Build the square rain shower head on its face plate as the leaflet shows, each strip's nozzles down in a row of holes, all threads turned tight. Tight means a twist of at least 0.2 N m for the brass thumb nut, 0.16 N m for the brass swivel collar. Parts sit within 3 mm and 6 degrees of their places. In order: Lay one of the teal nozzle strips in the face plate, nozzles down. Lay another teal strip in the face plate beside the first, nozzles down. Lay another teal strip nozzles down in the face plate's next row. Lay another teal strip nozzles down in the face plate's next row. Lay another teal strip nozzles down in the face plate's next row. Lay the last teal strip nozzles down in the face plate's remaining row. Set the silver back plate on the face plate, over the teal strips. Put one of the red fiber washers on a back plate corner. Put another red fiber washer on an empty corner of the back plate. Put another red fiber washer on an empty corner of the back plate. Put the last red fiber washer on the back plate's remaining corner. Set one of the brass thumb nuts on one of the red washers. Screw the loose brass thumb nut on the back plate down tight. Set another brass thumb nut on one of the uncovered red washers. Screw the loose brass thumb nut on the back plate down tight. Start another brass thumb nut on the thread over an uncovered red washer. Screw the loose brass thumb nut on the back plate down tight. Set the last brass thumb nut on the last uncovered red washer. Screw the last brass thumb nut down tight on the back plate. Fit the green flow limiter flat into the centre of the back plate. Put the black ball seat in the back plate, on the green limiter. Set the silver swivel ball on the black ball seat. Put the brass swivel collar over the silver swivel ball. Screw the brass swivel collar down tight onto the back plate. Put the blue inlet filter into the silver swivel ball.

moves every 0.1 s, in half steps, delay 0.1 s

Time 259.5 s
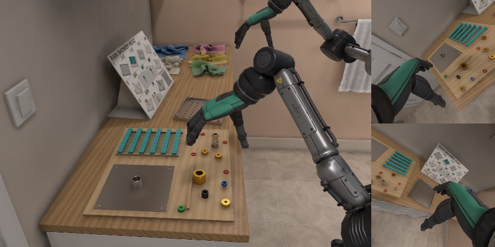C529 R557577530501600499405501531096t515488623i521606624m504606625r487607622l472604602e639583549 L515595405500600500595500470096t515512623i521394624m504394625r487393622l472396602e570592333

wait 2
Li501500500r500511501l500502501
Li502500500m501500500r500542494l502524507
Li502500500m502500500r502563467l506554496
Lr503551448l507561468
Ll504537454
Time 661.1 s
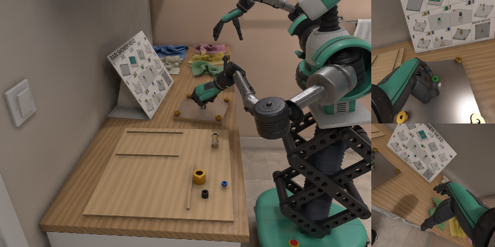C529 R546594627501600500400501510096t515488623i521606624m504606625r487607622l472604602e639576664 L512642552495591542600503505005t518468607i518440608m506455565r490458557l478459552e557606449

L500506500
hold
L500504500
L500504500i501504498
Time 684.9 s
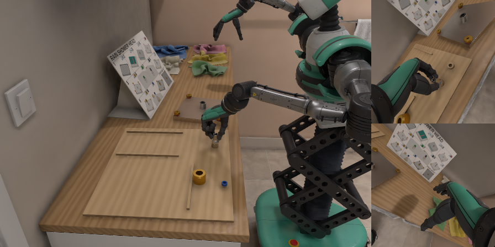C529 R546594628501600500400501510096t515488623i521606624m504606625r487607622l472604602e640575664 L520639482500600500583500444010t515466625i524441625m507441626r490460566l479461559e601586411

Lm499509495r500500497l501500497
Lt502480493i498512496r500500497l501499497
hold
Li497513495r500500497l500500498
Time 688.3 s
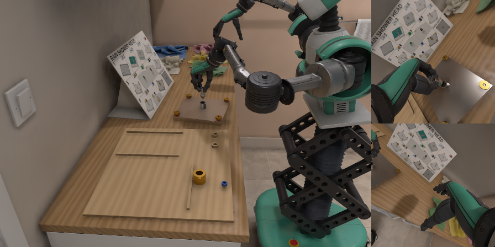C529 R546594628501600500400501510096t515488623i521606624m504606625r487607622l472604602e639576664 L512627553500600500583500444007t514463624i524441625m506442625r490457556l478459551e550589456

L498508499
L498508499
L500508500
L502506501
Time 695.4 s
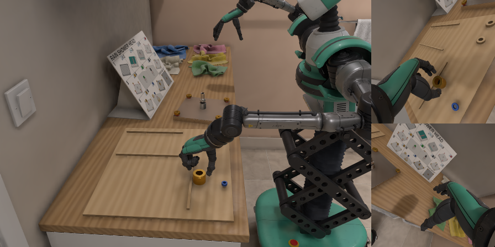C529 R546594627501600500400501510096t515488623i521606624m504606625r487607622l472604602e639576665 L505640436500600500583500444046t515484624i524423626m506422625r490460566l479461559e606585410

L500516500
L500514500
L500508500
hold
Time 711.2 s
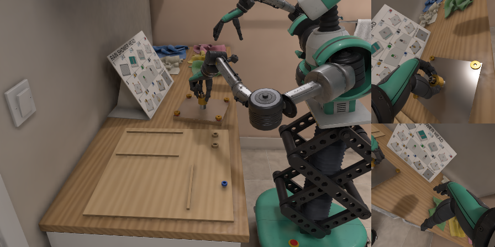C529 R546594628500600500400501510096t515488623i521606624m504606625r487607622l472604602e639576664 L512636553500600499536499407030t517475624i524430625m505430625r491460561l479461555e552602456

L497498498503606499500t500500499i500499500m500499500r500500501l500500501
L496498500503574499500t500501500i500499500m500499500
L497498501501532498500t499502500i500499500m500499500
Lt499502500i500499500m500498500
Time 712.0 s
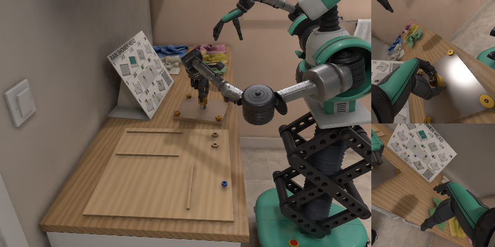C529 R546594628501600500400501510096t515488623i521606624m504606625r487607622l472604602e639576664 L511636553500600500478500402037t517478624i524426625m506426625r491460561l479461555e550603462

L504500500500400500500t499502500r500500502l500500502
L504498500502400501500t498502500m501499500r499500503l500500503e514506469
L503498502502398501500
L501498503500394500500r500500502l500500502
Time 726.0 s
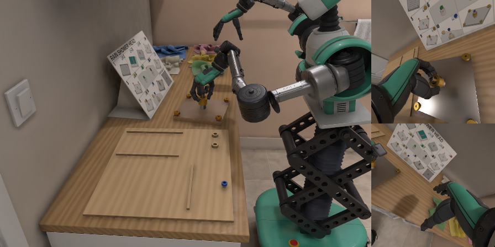C529 R546594627501600500400501510096t515488623i521606624m504606625r487607622l472604602e639576664 L512636553500600500597500523030t515475624i524429625m506430624r490460564l479460558e549607476

L498498499498564499500t502477493r500500497l500500498
L499498497500596500500t502478494i498511498m500509498l500500498
L499500497500610500500t502480494i499509498m500508497r500500497l500500498e519492414
L501500498500612500500t501483496i499508499m500507498l500499498
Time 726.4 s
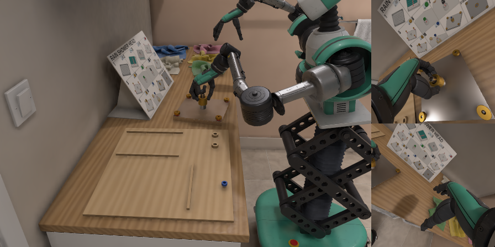C529 R546594628501600500400501510096t515488623i521606624m504606625r487607622l472604602e639576664 L512636553500600499598500483030t515475624i523429625m506430625r490460561l479460555e550605466

L501498498503612499500t500486497i499507499m500505499r500499497l500499498
L499500497503610499500t500487497l500499498
L498500499503608499500t499489497r500499498l500499498
L498500499501606498500t500493499i500505499m500504499r500500499l500500499
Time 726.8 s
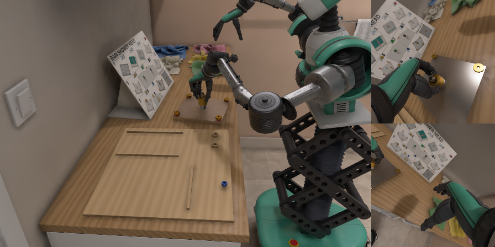C529 R546594628501600500400501510096t515488623i521606624m504606625r487607622l472604602e639576664 L512636552500600499545499411031t516474624i523428626m506429625r490459558l478459552e553604455

L498500499501608498500t500499500i500501500m500501500r500500501l500500501
L500498500503576499500t500501500i500499500m500499500
L502500501503494499500t500502500i500499500m500499500
L503500499500422500500t500502500i500498500m500498500
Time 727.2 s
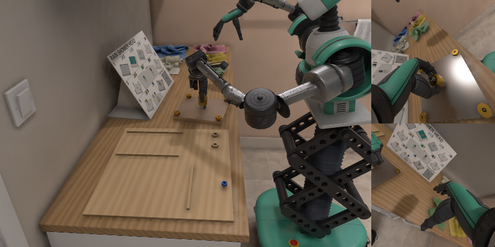C529 R545594628501600500400501510096t515488623i521606624m504606625r487607622l472604602e639576665 L511636553500600500488500401034t516476624i524427626m506428625r490459558l478459553e551605460

L505498499500398500500t500502500i500497500m500497500e518506459
L504498500500394500500m500497500
L502500501500392500500
L501500503500392500500t500502500i500501500
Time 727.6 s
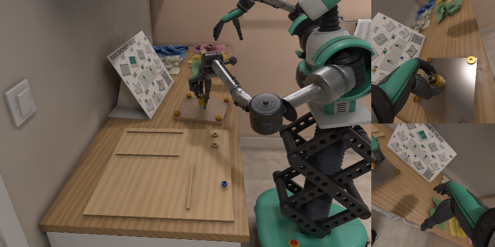C529 R546594627501600500400501510096t515488623i521606624m504606625r487607622l472604602e639576664 L512636552501600499559499419039t516478624i524424626m506425625r490459559l478459553e554605455

L501498503500390500500m500501500r500500502l500500502
L501498503499390502500t499497500i500505500m501504500r500501508l501502507e477498573
L501500503497390501500i500506500m501505500
L501498503497416501500t499499500i500503500m500502500
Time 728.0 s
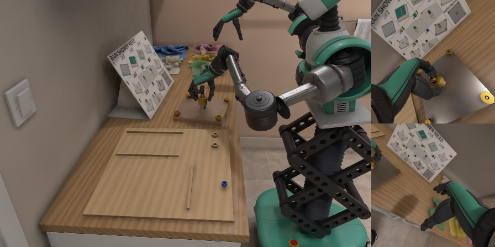C529 R546594627501600500400501510096t515488623i521606624m504606625r487607622l472604602e639576664 L512636553500600501599500489036t515478624i524427626m506427625r490460563l479460557e550606469

L502500501497500501500t501490498i499505499m500504499r500499500l501500500e498494503
L501500498497576501500t502481495i499509498m500508497r500500497l500500497e508488437
L500498496500606500500t502477493i499510497m500510496
L500498496500610500500t501479494i499511497m500510496r500500497l500500497
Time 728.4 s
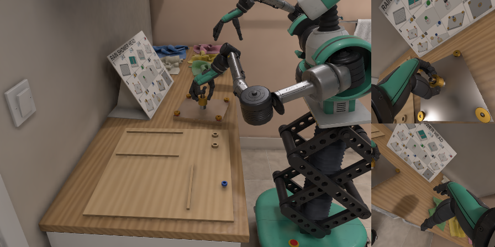C529 R546594628501600499400501510096t515488623i521606624m504606625r487607622l472604602e639576664 L512636553500600500597500476031t516475624i524429625m506429625r490460564l479461558e551605462

L499498497500612500500t500481495m500510497r500500497l501499498
L499498497502612501500t499483496r500500497l501499498
L499498497502608501500i499510498m500509498r500500497l500499498
L498498499503606499500t499488497i499507498m500507498l500500499
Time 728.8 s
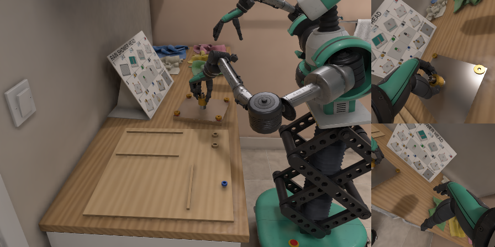C529 R546594628501600500400501510096t515488623i521606624m504606625r487607622l472604602e639576665 L512637553500600499548499412030t516474624i524429625m507429625r490460561l479460555e553605455

L498498499503608499500t500497499i500502499m500502499r500500501l500500501
L498498499503590499500t501501500i500499500m500500499
L500496500502512501500t501502500i500499500m500499500e498492503
L501498498500432500500t500502500i500499500m500499500
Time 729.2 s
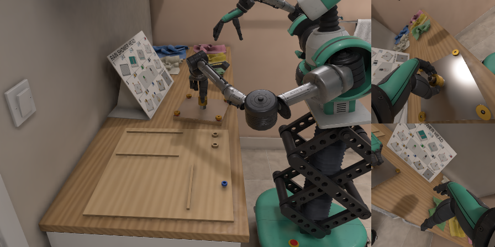C529 R545594628501600500400501510096t515488623i521606624m504606625r487607622l472604602e639576664 L511637553500600500486500401033t517476624i524428625m507428625r491460561l479460555e551604461

L504498498500400500500t500502500i500498500m500498500
L504500500501396498500m500498500e513516478
L502500501502392501500t500501500i499499500
L501500503500390500500
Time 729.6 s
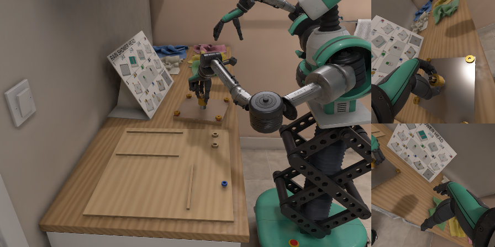C529 R546594627501600500400501510096t515488623i521606624m504606625r487607622l472604602e639576664 L512636552501600499555499417038t517478624i525425625m507425625r491460561l479460555e554606455

L501498503500390500500m500501500
L501498503500390500500t498498500i500502500m500502500r500500505l500501504e478498568
L501500503497390501500t498497500i500504500m500505500
L501500503497404501500i500504500e482496585
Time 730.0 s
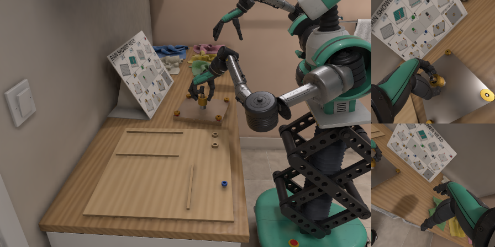C529 R546594627501600500400501510096t515488623i521606624m504606625r487607622l472604602e639576664 L512636553500600501599500485036t516478624i524426625m507426625r491460564l479460558e550606468

L501498503497482501500t500501500i500499500m499500500
L500500500497564501500t502487497i499505499m499504498r499500499l500500499
L500500496498602499500t503474492i499511497m500511496r500500497l500500497
L500500496500610500500t503467488i498515496m500515495l501500497e519492422
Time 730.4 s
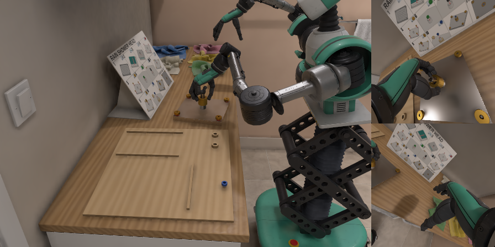C529 R546594628501600499400501510096t515488623i521606624m504606625r487607622l472604602e639576664 L512636553500600500598500480032t516476624i523429625m506429624r490460566l479461559e551606463

L499498497500612500500t501471489m500514495r500500497
L498498499500610500500t500473491r500500497l501499498
L498498499503608499500t500475492i499514497m500514496l500500498
L498498499503606499500t500481494i499511498m500510497r500500498
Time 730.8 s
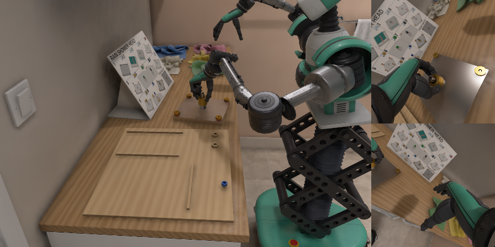C529 R546594628501600500400501510096t515488623i521606624m504606625r487607622l472604602e639576665 L512637553500600498552499415030t517474624i523429625m506429624r490460562l479460555e553604455

L498498499501608498500t500492498i499504499m500504499r500500501l500501500
L498498499501600498500t500501500i499500500m500500499l500500502
L500498500503528499500i500499500m500499500
L500498500501444498500t500502500i500499500m500499500
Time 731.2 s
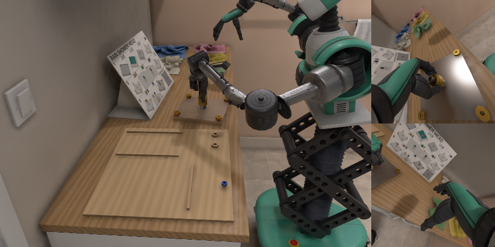C529 R546594628501600500400501510096t515488623i521606624m504606625r487607622l472604602e639576665 L511636553500600499485499401033t517476624i523428625m506428625r491460562l479461556e551605461

L504498498500404500500t500501500i500498500m500498500
L505500499500396500500m500498500e515508472
L503500502500394500500
L501500503500390500500
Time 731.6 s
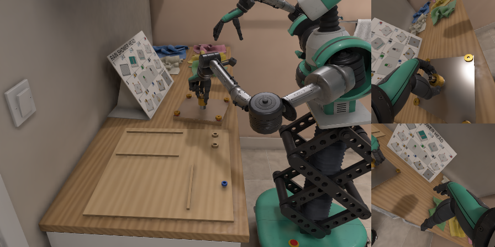C529 R546594627501600500400501510096t515488623i521606624m504606625r487607622l472604602e639576664 L512636552500600499552499414037t517477624i524425625m506425625r490460562l479460557e554606455

L501500503500390500500m500501500
L501498503500390500500t498500500i500501500r500500504l500501503
L501498503500390500500t498499500i500504500m500504500e477494582
L501500503497392501500t498501500i500504500m500504500
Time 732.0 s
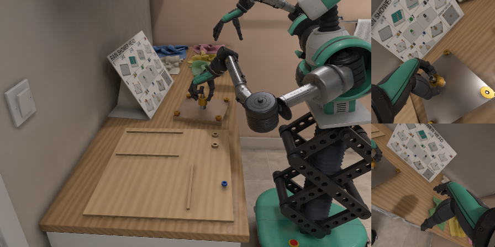C529 R546594627501600500400501510096t515488623i521606624m504606625r487607622l472604602e639576664 L512636553501600501598500480036t516477624i524426625m506426625r491460564l479461558e550607467

L499500502497426501500i500504500m500504500
L502500501497470501500t501489498i500503499m500503499r500500499l500499499
Lt503474493i499510498m500509497r500500497l501499498
L501500498498500499500t504465488i498515496m500514495l501500497
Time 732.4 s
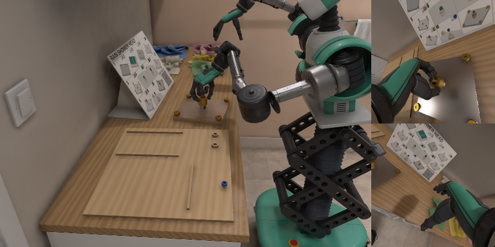C529 R546594628501600500400501510096t515488623i521606624m504606625r487607622l472604602e639576664 L512636553499600501597501524032t515477624i524429625m506430625r491460566l478461559e549607476

L500498500498504499500t503471490i498514496m500513495r500500497l501500497
L498498499498538499500t502473491r500500497
L498500499499580497500t501477493i499512497m500511496l500500498e508490425
L499498497501604498500t501480494i499509498m500508497r500500497l500500498
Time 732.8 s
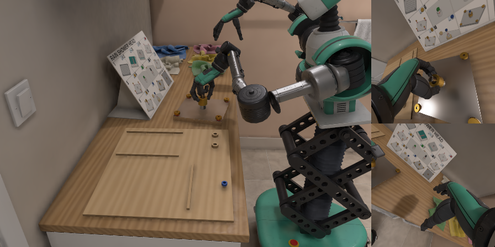C529 R546594628501600499400501510096t515488623i521606624m504606625r487607622l472604602e639576664 L512636553500600500600500504030t515475624i523430625m506430624r491460562l479461556e550606469

L501498498502610501500t501483496i499507499m500506499l500499498
L501500498502612501500t500486497i499506499m500505499r499500497l500499498
L501500498500612500500t500488497i499505499l500499498
L500500500503608499500t500490498m500505499r500499498l500499498
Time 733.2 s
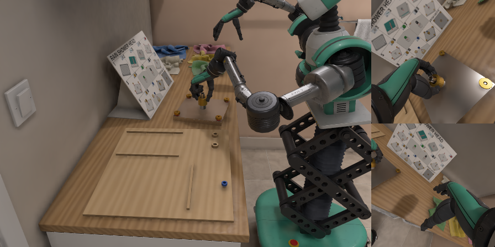C529 R546594627501600500400501510096t515488623i521606624m504606625r487607622l472604602e639576664 L512636553500600499578499437031t515475624i524429625m506429625r491460559l479460553e553605457

L500498500503606499500t500492498i499504499m500504498r500499499
L500500500503608499500t500496500i500502500m500502500l501500500
L500500500500606500500t500499500i501500500m501500500r500501501l500501501
L500498500500544500500t500501500i500499500m500499500
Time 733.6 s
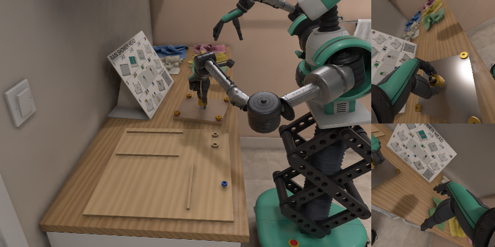C529 R546594627501600500400501510096t515488623i521606624m504606625r487607622l472604602e639576664 L512637553500600499498499400032t515475624i524428625m506428625r490460557l479459552e551605462

L501500498501456498500t500501500i500498500m500499500e509494470
L504500498500406500500t500501500i500497500m500498500
L505498499502396501500t500502500i500497500m500497500e516510465
L504498500502394501500
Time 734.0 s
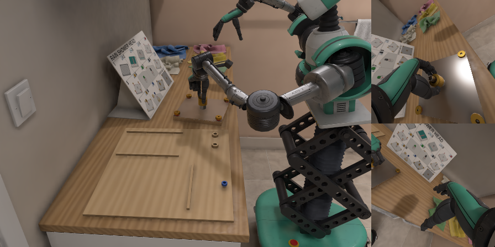C529 R546594627501600500400501510096t515488623i521606624m504606625r487607622l472604602e639576664 L512636552500600499530499405037t515477625i524426625m507426626r490461558l478460553e554605455

L499500502500390500500i500501500
L498498503500390500500
L501498503499390502500t500499500i499500500r500500504l501501504
L501498503499388502500t500497500i500505500m500505500r500499508l501501507e479498578
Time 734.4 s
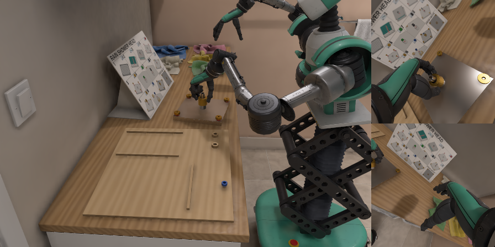C529 R546594628501600500400501510096t515488623i521606624m504606625r487607622l472604602e639576664 L512637553501600500590499457039t515479624i524426625m507424625r490461558l478460553e552607462

L501498503499390502500
L499498502497446501500m500505500
L500500500497536501500t501493498i499502499m500502499
L502500497499592502500t502483496i499506499m499507498r500500497l500500498e511490423
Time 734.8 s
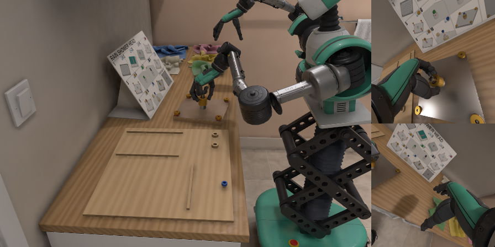C529 R546594628501600500400501510096t515488623i521606624m504606625r487607622l472604602e639576664 L512636553501600501599499511034t514477625i524428626m507428626r490460566l479461559e550607473

L503498495499608502500t502475492i498510497m499510496
L501498498500612500500t501477493l501500497
L498498499503612499500t499479494i499513497m500512496r500500497l501499497
L498498499503608499500t499480494
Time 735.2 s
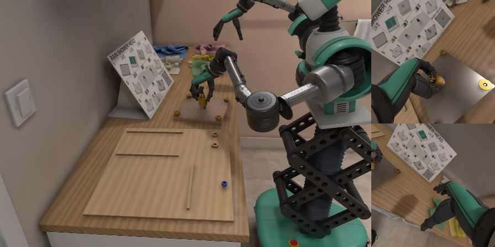C529 R546594627501600500400501510096t515488623i521606624m504606625r487607622l472604602e639576664 L512637553501600498580499440030t517473624i523428625m505428625r491460563l479461557e553605458

L498498499502606501500t499481495i499512498m501511497r500500497l500500498
L498496499502608501500t500490498i499506499m500505499r500500499
L498498499503610499500t501500500i499499500m499500500r500500502l500500501
L499498502503560499500t500501500i500499500m499499500r500500502
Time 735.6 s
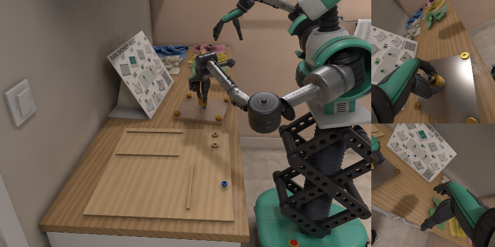C529 R546594628501600500400501510096t515488623i521606624m504606625r487607622l472604602e639576664 L512637552500600499502499400031t517474624i524428625m506428625r491460560l479461554e551605461

L502498501502472501500t498502500i500499500m500498500
L504498498500414500500t498501500i500498500m500498500e515492448
L504498498501398498500i500498500e516502461
L502498501500394500500i500498500e510516487
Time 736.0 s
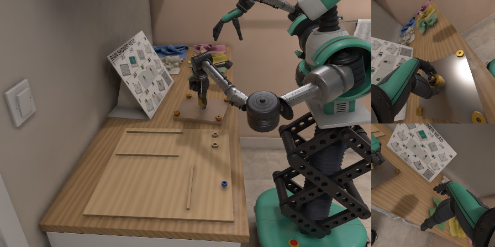C529 R546594627501600500400501510096t515488623i521606624m504606625r487607622l472604602e639576664 L512637552500600499526499404036t516476624i524425625m505426625r491460562l479460556e554605455

L501500503500392500500
L501500503500390500500
L501498503499390502500t500502500i500501500r500500501l500500501
L501500503499390502500t499499500i500505500m501505500r499500504l500501504e478494575
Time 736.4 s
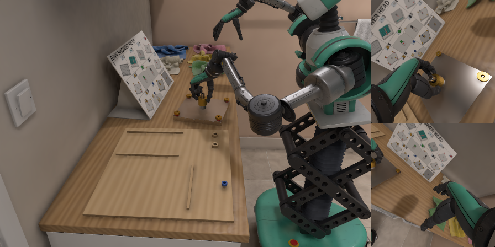C529 R546594628501600500400501510096t515488623i521606624m504606625r487607622l472604602e639576665 L512637553501600500588499453037t516477624i524424625m505426625r491460562l479460556e552608461

L501500503498390499500
L502498501497430501500t499498500i500505500m501504500
L502500501497518501500t500490498i499503499m500503499r500499500l500499500
L501500498497584501500t502480495i499509498m500509497r500500497l500500498e510488429
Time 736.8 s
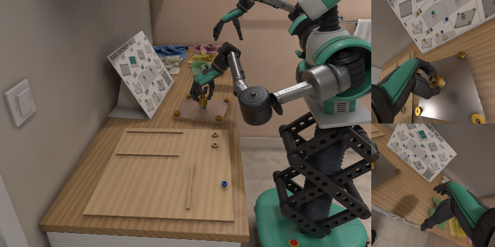C529 R546594628501600500400501510096t515488623i521606624m504606625r487607622l472604602e639576664 L512636553500600501600500509033t515477624i524428626m506428626r490460566l479461560e550607470

L503500495500608500500t502476493i499510498m500511496l501500497
L502498497500612500500t498479494m500510497r500500497l501500497
L501498498500612500500t494482495r500500497
L500498500502598501500t490486496i499510498m501508497r500500497l501500497
